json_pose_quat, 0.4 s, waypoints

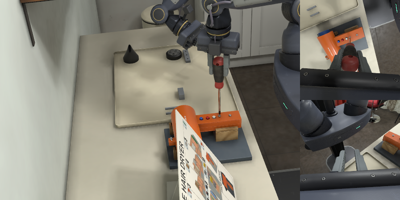R 370 -149 939, -72 54 -44, 60 80 0, 22. L 400 103 1018, -1 -1 -100, -90 43 0, 31. Base. Camera 617 1322 1810, -1 -81 -58, -99 7 -9
{"right": {"position": [0.370, -0.149, 0.939], "rotation": [0.503, -0.268, -0.804, -0.167], "gripper": 0.022}, "left": {"position": [0.400, 0.103, 1.018], "rotation": [0.005, 0.535, -0.845, 0.003], "gripper": 0.031}, "base": [0.000, 0.000, 0.000]}

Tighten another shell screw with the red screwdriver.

{"right": {"rotation": [0.503, -0.268, -0.805, -0.166]}, "left": {"position": [0.400, 0.103, 1.014], "rotation": [0.002, 0.705, -0.709, 0.000], "gripper": 0.000}}
